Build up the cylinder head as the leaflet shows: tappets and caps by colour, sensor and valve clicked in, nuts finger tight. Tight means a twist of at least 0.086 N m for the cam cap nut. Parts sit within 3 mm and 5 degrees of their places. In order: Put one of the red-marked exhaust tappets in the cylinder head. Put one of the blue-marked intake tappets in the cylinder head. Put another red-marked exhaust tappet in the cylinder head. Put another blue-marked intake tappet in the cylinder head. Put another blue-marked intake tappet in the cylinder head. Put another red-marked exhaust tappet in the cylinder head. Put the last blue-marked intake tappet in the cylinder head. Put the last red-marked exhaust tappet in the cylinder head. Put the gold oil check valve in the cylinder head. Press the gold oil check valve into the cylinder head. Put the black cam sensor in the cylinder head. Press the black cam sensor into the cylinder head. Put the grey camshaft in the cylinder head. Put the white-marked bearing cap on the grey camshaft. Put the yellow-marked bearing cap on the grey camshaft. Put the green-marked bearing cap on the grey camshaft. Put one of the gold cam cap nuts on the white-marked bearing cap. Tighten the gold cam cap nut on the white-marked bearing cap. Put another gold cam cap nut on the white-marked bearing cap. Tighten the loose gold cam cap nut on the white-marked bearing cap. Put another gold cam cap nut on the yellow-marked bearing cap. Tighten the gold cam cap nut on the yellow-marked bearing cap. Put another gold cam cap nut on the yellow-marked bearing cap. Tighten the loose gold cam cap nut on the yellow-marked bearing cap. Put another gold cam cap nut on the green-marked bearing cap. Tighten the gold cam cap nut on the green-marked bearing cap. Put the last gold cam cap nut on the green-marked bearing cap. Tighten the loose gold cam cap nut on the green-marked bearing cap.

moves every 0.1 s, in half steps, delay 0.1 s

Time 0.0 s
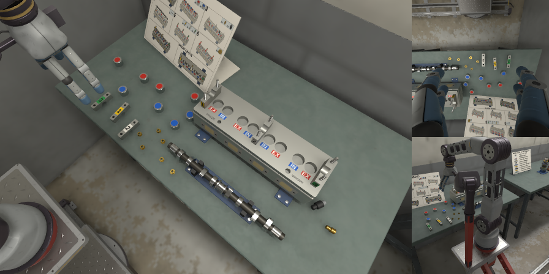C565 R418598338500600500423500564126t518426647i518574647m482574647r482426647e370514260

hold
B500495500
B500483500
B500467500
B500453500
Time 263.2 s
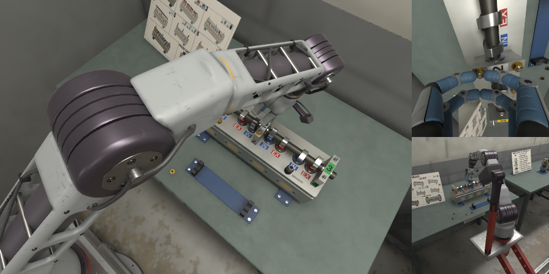C565 R536643341488598515423500436010t517486631i518513631m482506630r482492630e468556282

Rt501491500m500513501r500490501
Rt501497500i500503500m500510501r500492501
Rt501502500
Rt500503500i500499500
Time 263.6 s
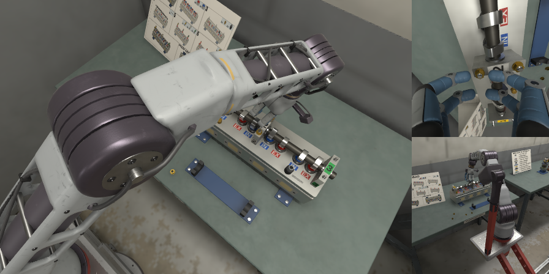C565 R536643341488598516423500436027t518477631i518521631m482517631r482482631e468556282

Ri500499500
hold
hold
R495496493500452500500
R492494488498402499500
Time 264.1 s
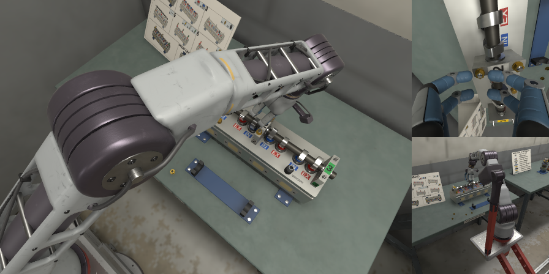C565 R536643341488598516423501436023t518480631i518520631m482519631r482481631e468556282

R492496485497382500500
R493496484499380502500
R500496482500380500500
R504494483500380500500
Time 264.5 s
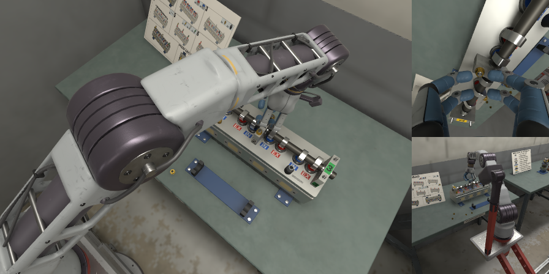C565 R534642338480598502490500401023t518480631i518520631m482519631r482481631e470561285

R506496484500380500500
R509500486500380500500
R513500487498380499500
R516500490498380499500
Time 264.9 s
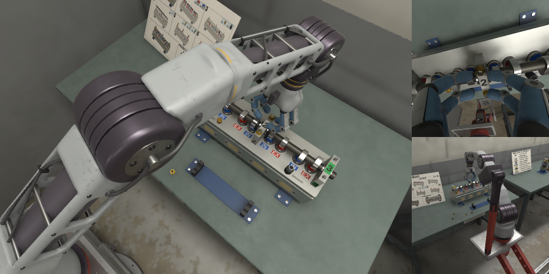C565 R536641334486598487570501429023t518480631i518520631m482519631r482481631e470562288

R515500494500380500500
R517500499500380500500
R519500503498380499500
R516500506498380499500
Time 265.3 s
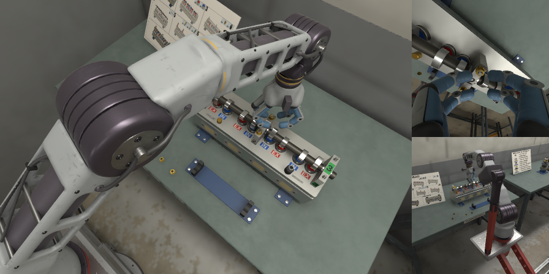C565 R540641332501598481600500508023t518480631i518520631m482519631r482481631e466559288

R515498510500380500500
R512498510500380500500
R510500513500382500500
R506500515500384500500
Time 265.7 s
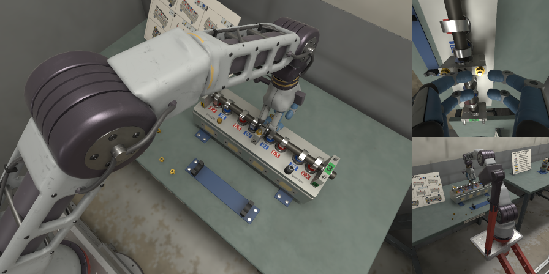C565 R543641334516598489558500582023t518480631i518520631m482519631r482481631e462553286

R503502518500386500500
R499504517500390500500i500499500m500499500r500501500
R496504515500392500500t500504500i500496500m500496500r500504500
R494504513500394500500t500505500i500495500m500495500r500505500
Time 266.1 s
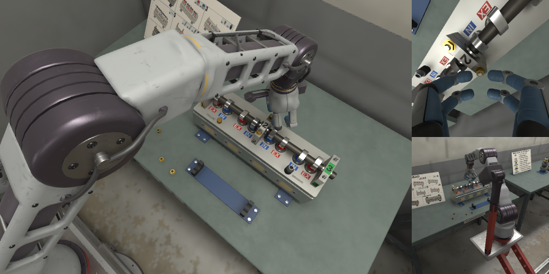C565 R544642338519598504479500598023t518480631i518520631m482519631r482481631e461549283

R493504512500394500500i500495500m500495500r500505500
R488506511500396500500t500503500i500495500m500495500r500505500
R488504508501406498500t500503500i500495500m500495500r500505500
R493502505501442498500t500503500i500495500m500495500r500505500
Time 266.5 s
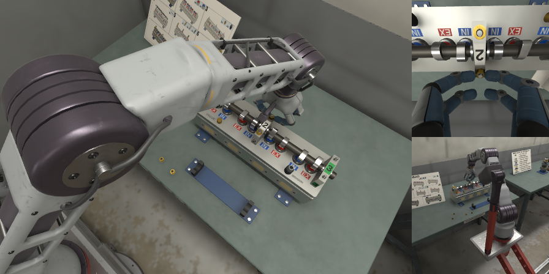C565 R542643341511598516417500555012t518485631i518514631m482513631r482487631e463549281

R497502500500478500500t500498500i500500499m500495500r500505500
R500502500m500495500r500505500
Rt500501499i500498499m500499499r500501499
Rt500505498i500493498m500496497r500504497
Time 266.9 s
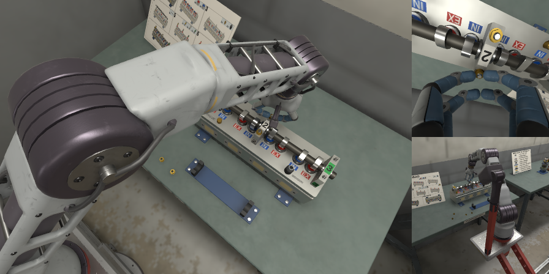C565 R541643342507598519405500532012t518485631i518513630m482508631r482492631e463550280

Rt500506498i500492497m500495496r500505496
Ri500493497
Ri500493497
Rt500504498i500492496m500495498r500505498
R501502498500510500500t500505497i500491495m500494497r500506497
